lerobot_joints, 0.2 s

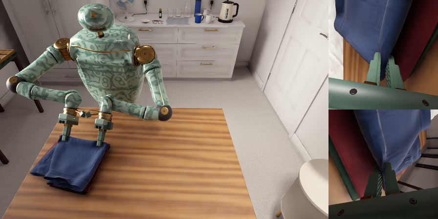R joints 85 32 -105 127 51 -108 47, 491 -94 64, 74 2 -67, 67 1 74, 8. L joints 55 30 -75 127 44 -119 30, 486 91 62, 74 0 -68, -68 -4 -74, 10. Torso joints 255. Base. Camera 1104 541 866, -75 -15 -64, -20 98 0
{"right_j1.pos": 85.0, "right_j2.pos": 31.6, "right_j3.pos": -105.4, "right_j4.pos": 126.9, "right_j5.pos": 51.2, "right_j6.pos": -107.9, "right_j7.pos": 47.5, "right_grip.pos": 7, "left_j1.pos": 55.2, "left_j2.pos": 30.1, "left_j3.pos": -75.3, "left_j4.pos": 126.6, "left_j5.pos": 44.1, "left_j6.pos": -119.0, "left_j7.pos": 30.4, "left_grip.pos": 9, "t1.pos": 255.1, "forward.pos": 0.0, "left.pos": 0.0, "turn_left.pos": 0.0}

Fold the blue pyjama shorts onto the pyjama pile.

{"right_j1.pos": 84.8, "right_j2.pos": 31.5, "right_j3.pos": -105.8, "right_j4.pos": 127.6, "right_j5.pos": 51.4, "right_j6.pos": -109.1, "right_j7.pos": 48.5, "right_grip.pos": 4, "left_j1.pos": 54.5, "left_j2.pos": 30.0, "left_j3.pos": -75.4, "left_j4.pos": 127.4, "left_j5.pos": 44.2, "left_j6.pos": -120.1, "left_j7.pos": 31.1, "left_grip.pos": 5, "t1.pos": 255.2, "forward.pos": 0.2, "left.pos": -0.2, "turn_left.pos": 0.0}
